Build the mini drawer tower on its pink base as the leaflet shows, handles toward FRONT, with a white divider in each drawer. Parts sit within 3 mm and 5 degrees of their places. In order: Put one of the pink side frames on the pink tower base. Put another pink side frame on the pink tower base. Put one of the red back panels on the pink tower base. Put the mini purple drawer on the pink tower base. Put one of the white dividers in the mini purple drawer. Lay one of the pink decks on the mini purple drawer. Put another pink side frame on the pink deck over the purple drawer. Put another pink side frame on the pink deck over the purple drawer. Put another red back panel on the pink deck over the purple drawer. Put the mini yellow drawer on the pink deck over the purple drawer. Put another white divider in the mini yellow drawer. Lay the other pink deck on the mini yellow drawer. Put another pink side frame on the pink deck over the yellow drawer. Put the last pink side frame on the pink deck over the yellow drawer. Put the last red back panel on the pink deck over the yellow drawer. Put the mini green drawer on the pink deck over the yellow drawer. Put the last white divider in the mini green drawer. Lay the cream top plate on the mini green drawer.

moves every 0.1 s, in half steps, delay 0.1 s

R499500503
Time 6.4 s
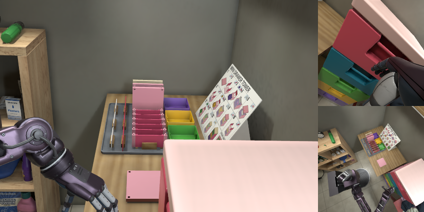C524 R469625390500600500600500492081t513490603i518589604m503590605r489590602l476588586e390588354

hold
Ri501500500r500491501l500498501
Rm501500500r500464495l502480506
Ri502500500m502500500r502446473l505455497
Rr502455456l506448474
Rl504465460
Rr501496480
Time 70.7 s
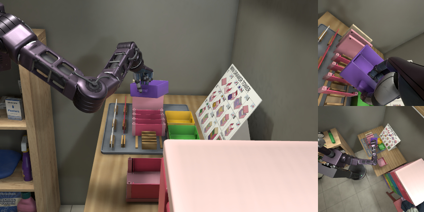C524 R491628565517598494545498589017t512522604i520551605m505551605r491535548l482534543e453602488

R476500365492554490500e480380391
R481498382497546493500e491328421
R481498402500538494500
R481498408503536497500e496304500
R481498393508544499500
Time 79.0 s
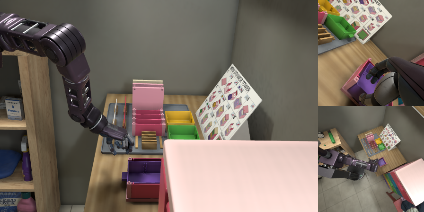C524 R476658500516599500598484512030t513518605i520560605m505560605r492534555l482533550e442559466

hold
hold
hold
R491500530504500500500t500503500i500497500m500498500
R485504563507502501500t500505500i500494500m500495500
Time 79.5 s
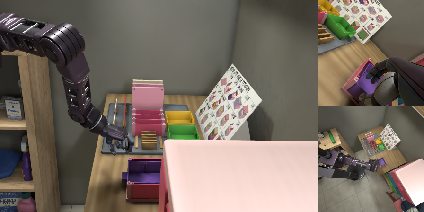C524 R476658500516599500598484512030t513518605i520560605m505560605r492534555l482533550e442559466

R480508597512502502500t500505500
R475510621516502502500t500505499i499498499m500498499
R471510632519502503500t500502500i499499500m500498500
R469510632519502503500t500504499i499497499m500498499
R470510634519502503500t500507498i500495499m500496499r500500498l500500498
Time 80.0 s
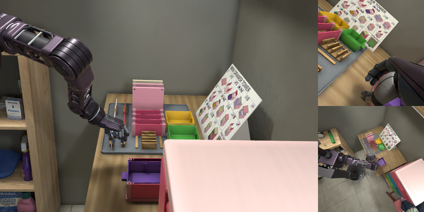C524 R470660524515598510598485508019t513524604i520555605m505556605r492534555l482533550e446571472

R471512632517502504500t500499500i501500500m501500500r500500501l501500500
R472518625517502504500m500501501l500500501
R476524608514500503500i500503501m500502501l500500501
R483528568509500501500
R492526527
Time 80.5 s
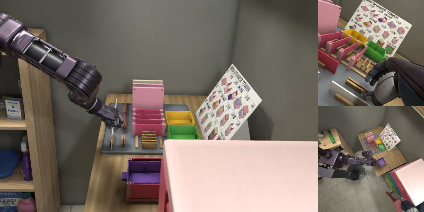C524 R463664556511596524599487505017t513525604i520554605m505554605r492534556l482533550e450592487

R497516503502500499500
R497506499
hold
hold
hold
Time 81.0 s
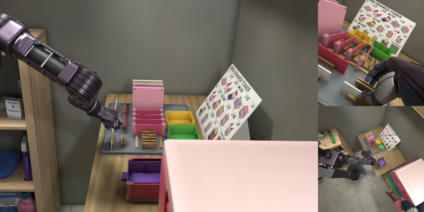C524 R462668560512596526599487505018t513524604i520555605m505555605r492534556l482533550e449596490

R500516500e500504506
R500534500e498512512
R498542501502500499500e495520513
R497540499
R497526499
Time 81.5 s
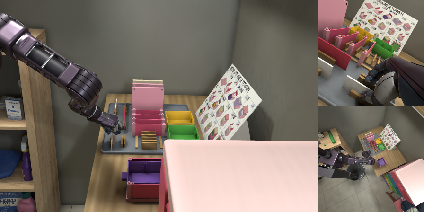C524 R462675560512596527599487505018t513524604i520555605m505555605r492534556l482533550e449598492

R499508498499500498500
hold
hold
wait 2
Rt500504500i500495500m500495500
hold
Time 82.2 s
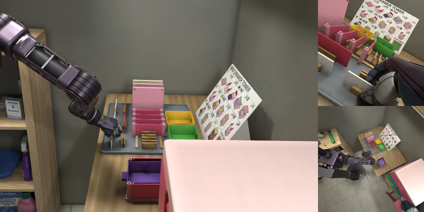C524 R462677559512596527599486505018t513524604i520555605m505555605r492534556l482533550e448600493

Rt500504500i500495500m500495500
Rt500504500i500495500m500495500
Rt500504500i500495500m500495500
Ri500494500m500495500
Rt500504500i500494500m500495500
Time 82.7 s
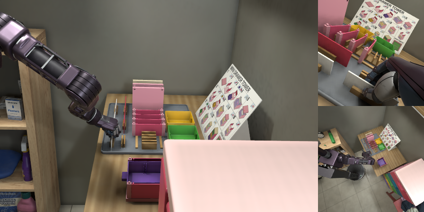C524 R462677559512596527599486505004t513530604i520547606m505547605r492534556l482533550e448600493

Rt500504500m500496500
Rt500502499i500498499m500499499
Rt500506498i499497498m500498498r500500498l500500499
R498496501t500508497i499497498m500498498l501500498
R498478501t501510497i499496499m500496499r500500497
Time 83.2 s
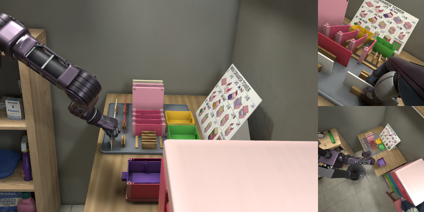C524 R462677559512596527599486505000t513530605i520542606m505543605r492534555l482533550e448600493

R498454501l501500498
R498422501r500500498l501500498
R499406503r500500498
R499430503r500500498l500500498
R498472501
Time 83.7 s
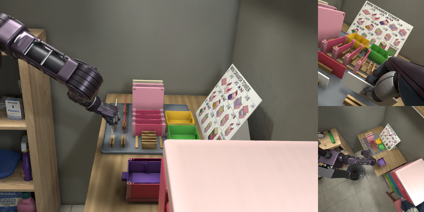C524 R462661559513596527599486504000t513531604i520543606m506543606r492534552l483533547e450593489

Rr500500498l500500498
hold
hold
hold
Rr500501499l500501500
hold
R498500501
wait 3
Re492512490
